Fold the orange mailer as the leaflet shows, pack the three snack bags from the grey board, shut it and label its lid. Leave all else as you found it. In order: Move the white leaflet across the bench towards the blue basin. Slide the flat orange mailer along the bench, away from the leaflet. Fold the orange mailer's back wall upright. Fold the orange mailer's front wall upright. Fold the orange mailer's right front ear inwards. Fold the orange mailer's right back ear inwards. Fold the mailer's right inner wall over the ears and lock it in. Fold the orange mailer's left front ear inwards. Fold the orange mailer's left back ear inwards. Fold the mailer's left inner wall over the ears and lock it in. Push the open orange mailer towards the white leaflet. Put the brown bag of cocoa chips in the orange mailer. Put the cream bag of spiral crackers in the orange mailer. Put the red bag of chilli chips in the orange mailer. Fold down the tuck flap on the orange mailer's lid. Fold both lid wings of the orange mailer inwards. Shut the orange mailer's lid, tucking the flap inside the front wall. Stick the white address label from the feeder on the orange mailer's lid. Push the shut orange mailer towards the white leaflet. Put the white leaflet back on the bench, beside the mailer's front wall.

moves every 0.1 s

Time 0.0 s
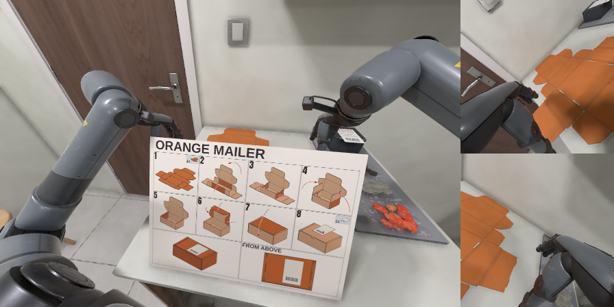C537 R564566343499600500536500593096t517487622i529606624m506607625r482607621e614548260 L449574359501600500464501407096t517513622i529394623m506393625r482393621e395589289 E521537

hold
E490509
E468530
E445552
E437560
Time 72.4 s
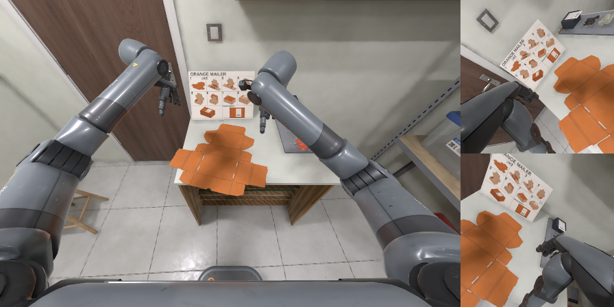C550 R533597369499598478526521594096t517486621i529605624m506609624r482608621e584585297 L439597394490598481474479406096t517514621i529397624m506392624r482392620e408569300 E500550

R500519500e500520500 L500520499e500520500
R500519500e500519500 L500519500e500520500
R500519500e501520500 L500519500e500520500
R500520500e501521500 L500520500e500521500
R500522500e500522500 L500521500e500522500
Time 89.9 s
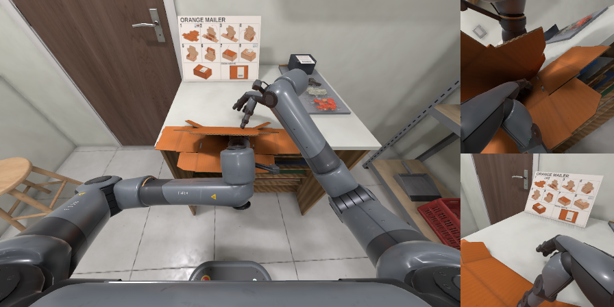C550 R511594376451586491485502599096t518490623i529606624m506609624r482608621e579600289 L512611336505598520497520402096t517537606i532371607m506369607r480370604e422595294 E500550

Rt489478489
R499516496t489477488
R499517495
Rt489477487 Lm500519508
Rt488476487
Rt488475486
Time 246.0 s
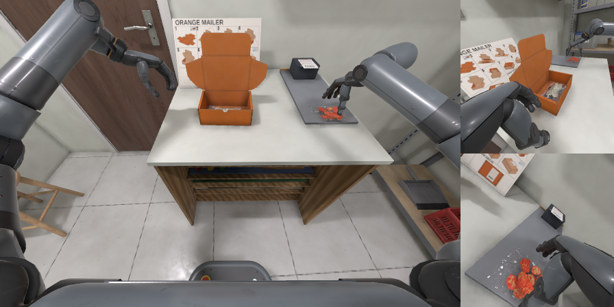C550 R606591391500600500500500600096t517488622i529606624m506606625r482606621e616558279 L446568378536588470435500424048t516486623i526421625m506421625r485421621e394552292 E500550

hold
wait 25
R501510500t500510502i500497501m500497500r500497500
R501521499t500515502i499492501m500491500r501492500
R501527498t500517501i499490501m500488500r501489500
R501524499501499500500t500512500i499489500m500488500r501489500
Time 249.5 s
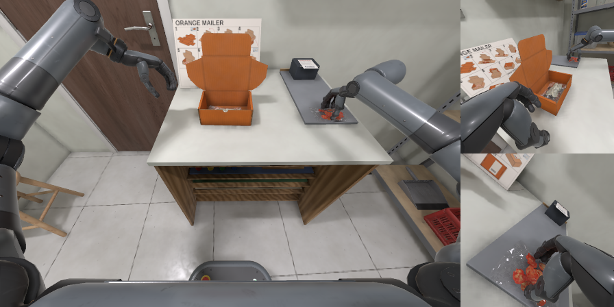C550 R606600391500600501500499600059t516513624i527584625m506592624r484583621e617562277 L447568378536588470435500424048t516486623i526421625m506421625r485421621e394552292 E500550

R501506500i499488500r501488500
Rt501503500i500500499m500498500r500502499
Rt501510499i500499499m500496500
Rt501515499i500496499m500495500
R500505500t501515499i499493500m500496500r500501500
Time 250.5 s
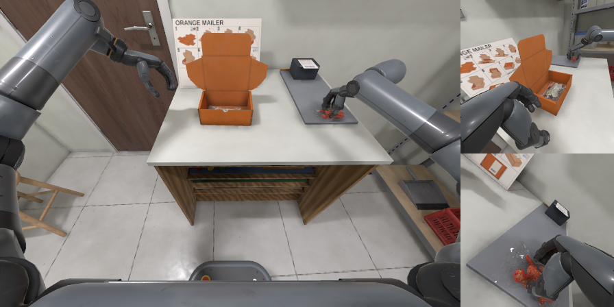C550 R606600391500600501500499600040t517523623i526575624m506584625r485578621e617562277 L447568378536588470435500424048t516486623i526421625m506421625r485421621e394552292 E500550

Rt501510498i499493499r500496500
Rm500496500r500496500
Rt501509499i499493499
Rm500497500r500497500
Rt500509499r500497500
Ri499493499m500497499r500496500
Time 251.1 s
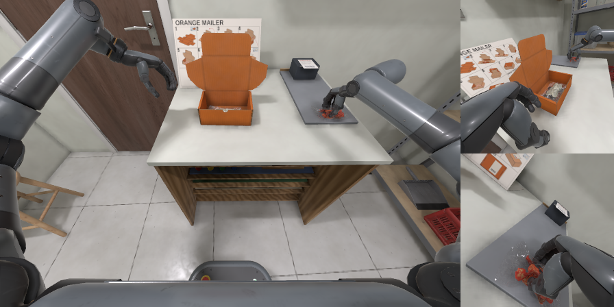C550 R606600391500600501500499600033t517527623i526572624m506580624r485575621e617562277 L447568378536588470435500424048t516486623i526421625m506421625r485421621e394552292 E500550

R501504500t501509498m500497500
Rt501509498i499493499m500496500r500496500
R498503499
R487495500t501508498i500494499m500497500r500496500e500495501
R476486501t501508498
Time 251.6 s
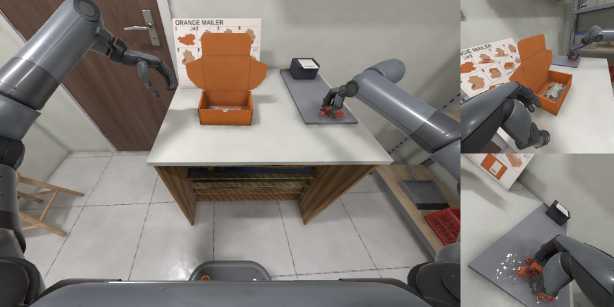C550 R604599391500600500500500600023t517532622i525566624m506576624r485571621e617561277 L446568378536588470435500424048t516486623i526421625m506421625r485421621e394552292 E500550

R471474501m500498500r500497500
R472465500t500505499i500496500m500498500r500497500
R474457500m500498500
R477456501t500504500i500497500m500498500r500498500
R486471501t500505499i500496499m500498500r500497500
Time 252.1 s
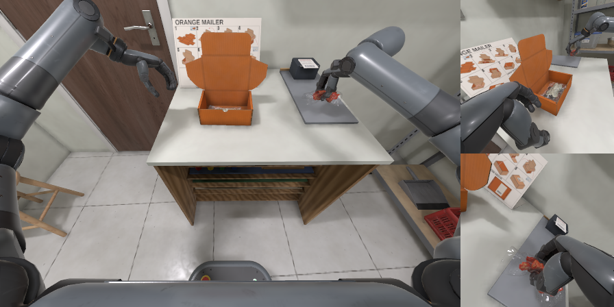C550 R590580391500600501500499600015t517537621i525563624m506573624r486568621e614556282 L446568378536588470435500424048t516486623i526421625m506421625r485421621e394552292 E500550

Ri500496499m500497500r500497499
Rt500505499i500495499r500496499
hold
Rt501505498m500498499
Rt501506498i500496499r500497500
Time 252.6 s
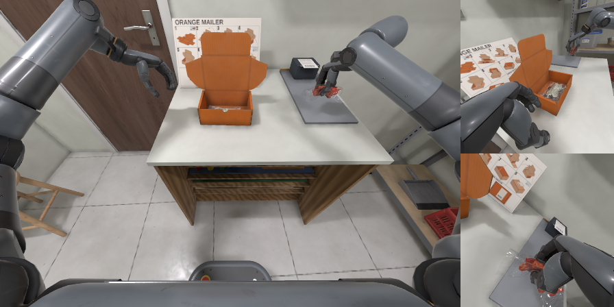C550 R589578391500600500500500600010t517539621i525560624m506570624r486564621e614555283 L446568378536588470435500424048t516486623i526421625m506421625r485421621e394552292 E500550

hold
Rm500499500
hold
hold
R487496498500501500500
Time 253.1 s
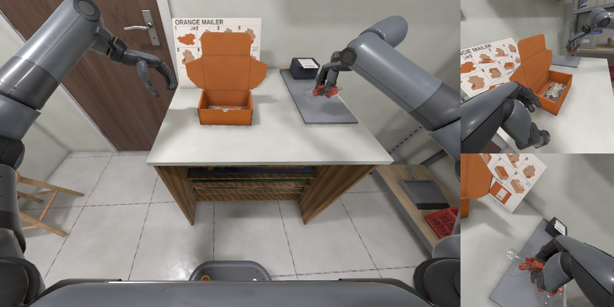C550 R589578391500600500500500600008t517540621i525560624m506568623r486563621e614555283 L446568378536588470435500424048t516486623i526421625m506421625r485421621e394552292 E500550

R468491496i500495499
R454487495500501500500
R450486494
R450487494500502500500m500499500e486495517
R450489495e484494518
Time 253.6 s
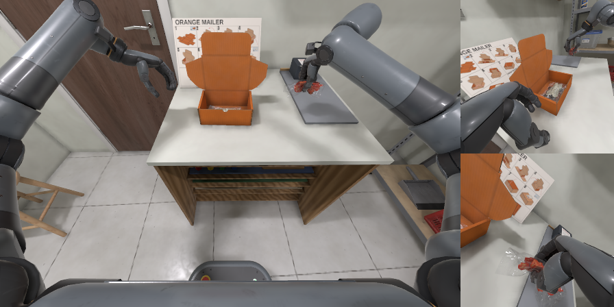C550 R567572389500600500502500600008t517539621i525560624m506568623r486563621e609554289 L446568378536588470435500424048t516486623i526421625m506421625r485421621e394552292 E500550

R450492497
R450495498t501506499r500498500
R450497500500500500500
R450500501m500499500
R450502502t501507498i500494499r500498500
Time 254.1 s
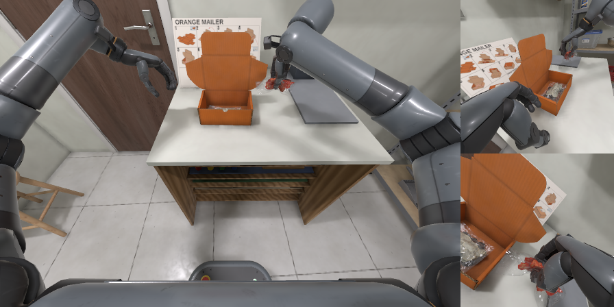C550 R540570388500600500503500600008t517540622i525560624m506567623r486562621e596554300 L446568378536588470435500424048t516486623i526421625m506421625r485421621e394552292 E500550

R449502502
R449502502t501506498m500499500r500498499
R449502502t501505498r500497499e466494516
R450504502t500503499i500496498
R452505502t500502500i500497499
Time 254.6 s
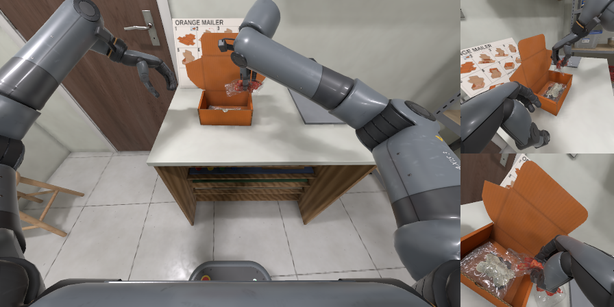C550 R512572390500600500503500600007t517539622i525559624m506567624r486560621e578553309 L446568378536588470435500424048t516486623i526421625m506421625r485421621e394552292 E500550

R459515503
R468525505t501503499
R479534506t501503499
R487537506t500501500i500498500m500501501
R492535504
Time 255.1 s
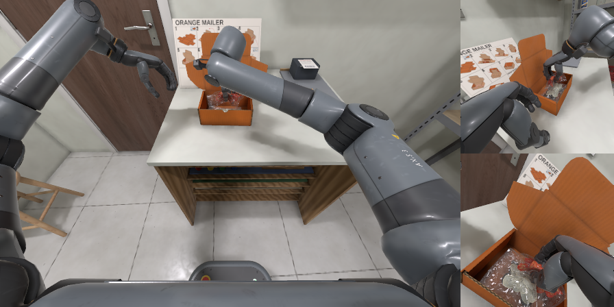C550 R497586393500600500503500600010t517537623i525560625m506567624r486560621e566558312 L446569378536588470435500424048t516486623i526421625m506421625r485421621e394552292 E500550

R496530501t500501500e499512499
R500520500r500498500e502508499
R501509500e503503499
Rt500501500
hold
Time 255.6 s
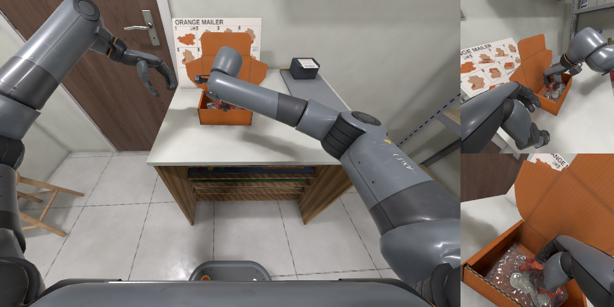C550 R496594393500600500503500600011t517536623i525560625m506567625r486559621e566561312 L446568378536588470435500424048t516486623i526421625m506421625r485421621e394552292 E500550

Rt500501500i500499500
hold
hold
Rt500499500i500501500m500501500r500502500
R500500500t500488501i501511501m500509501r499511501
Rt500476500i502522500m500516500r498523501
